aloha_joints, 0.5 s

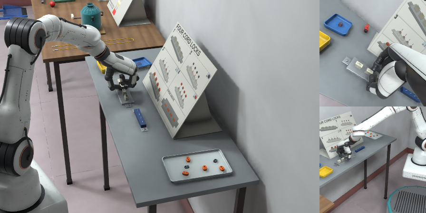R joints -35 21 99 -57 52 68, 635 284 13, 0 0 -100, 95 -33 0, 0, tips 24 51 155, 26 82 157, 9 63 97, -14 58 86, -30 57 78. Torso joints 342. Base. Camera -268 -1226 1077, 49 68 -55, 82 -58 1
[-0.608, 0.368, 1.733, -1.002, 0.913, 1.183, 0.00, 0.024, 0.051, 0.155, 0.026, 0.082, 0.157, 0.009, 0.063, 0.097, -0.014, 0.058, 0.086, -0.030, 0.057, 0.078, 0.342, 0.000, 0.000, 0.000]

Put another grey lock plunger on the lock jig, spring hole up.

[-0.602, 0.356, 1.739, -0.996, 0.916, 1.171, 0.00, 0.025, 0.054, 0.154, 0.027, 0.079, 0.156, 0.009, 0.063, 0.097, -0.015, 0.058, 0.087, -0.030, 0.057, 0.078, 0.342, 0.000, 0.000, 0.000]
